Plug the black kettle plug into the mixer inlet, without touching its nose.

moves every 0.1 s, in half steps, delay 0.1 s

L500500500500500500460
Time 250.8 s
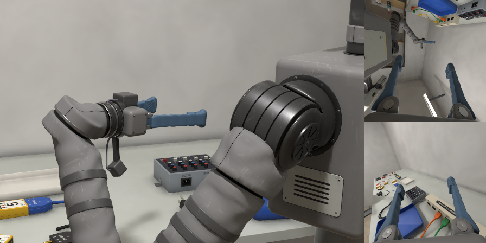C514 R590574676404507529529502596124e667623594 L499568547570507571429498571124e482629456

L510510514509500508460
L527524535523502523460
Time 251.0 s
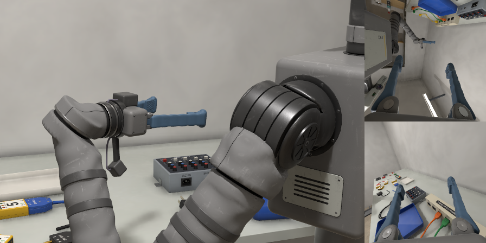C514 R590574676404507529529502596124e667623594 L499568547570507571429498571124e482629456

L546540557536502540500
L558554575543502558460
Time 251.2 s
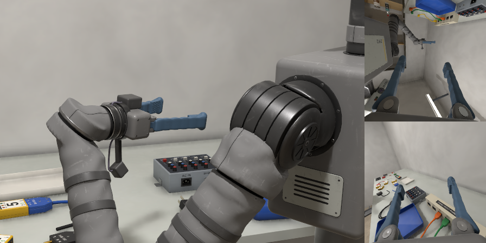C514 R590574676405507529529502596124e667623594 L502570550570507571430489571095e483629457

L564562584541498573462e505506525
L565566586533496584500e483492525
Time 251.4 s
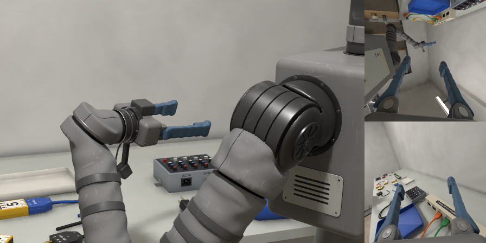C514 R590574676405507529529502596124e667623594 L506575556569510571434469568084e485631459

L562568584523494592500e460474531
L558570582516494595500
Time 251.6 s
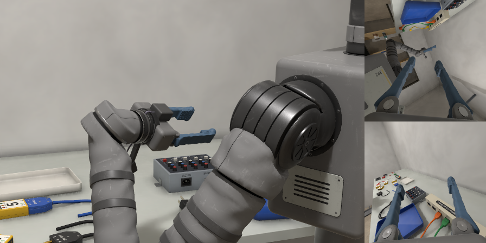C514 R590574676405507529529502596124e667623594 L512580563565519574443448564047e484631461

L554570581512496597500
L551570582510500598500
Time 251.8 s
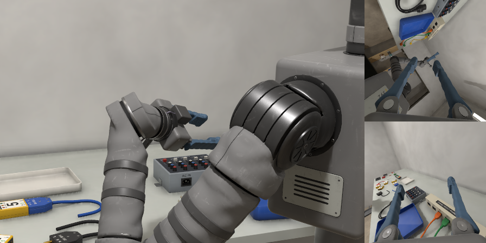C514 R590574676405507529529502596124e667623594 L517586570557532575458432560046e480628464

L548572580504506599500e423426605
L546574579500512598500e431414629
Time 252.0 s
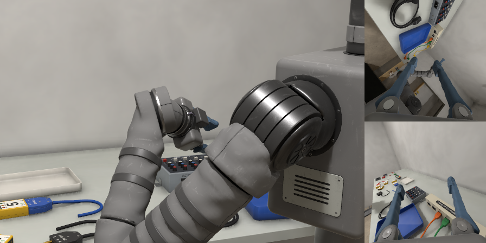C514 R590574676405507529529502596124e667623594 L520590575550542576473424559046e474623469

L543572576496516593500e441404643
L538570573493518587500e443382644
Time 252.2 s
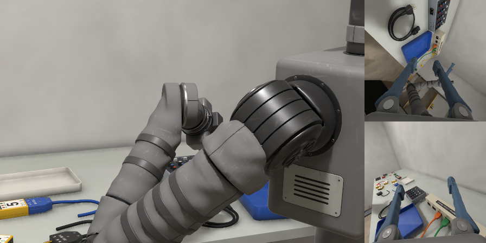C514 R590574676405507529529502596124e667623594 L525598584536556575503420559046e468617479

L534568568489520582500e441342646
L530570568485522581500e453306658
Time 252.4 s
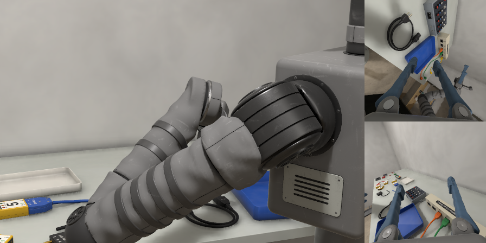C514 R590574676405507529529502596124e667623594 L528602588528563573520422560046e464609491

L526576570479526582500e484288669
L520584571472530585500e525286675
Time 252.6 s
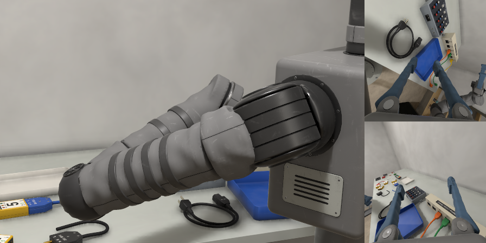C514 R590574676405507529529502596124e667623594 L532609595514572568545434561046e459595503

L513590571468534584500e566294671
L505590565464534579500e598310656
